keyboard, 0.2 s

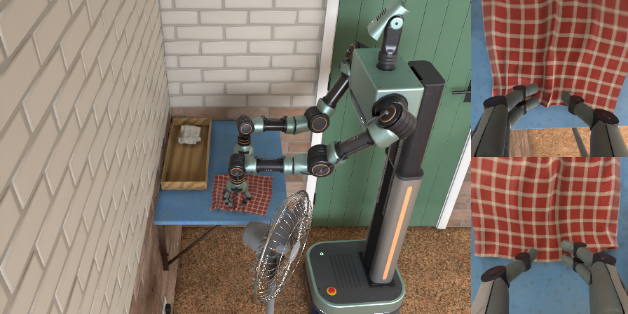R 23 1467 1715, -4 99 -16, -100 -3 4, 35, tips 0 -27 146, 12 25 146, -12 26 147. L -5 1467 1520, -2 99 15, 99 3 -11, 34, tips 0 26 145, 12 -25 147, -12 -25 146. Base. Camera 2322, 0 63 78, 100 1 0

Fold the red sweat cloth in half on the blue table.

R> f11 x1 L> f11 s1 x1
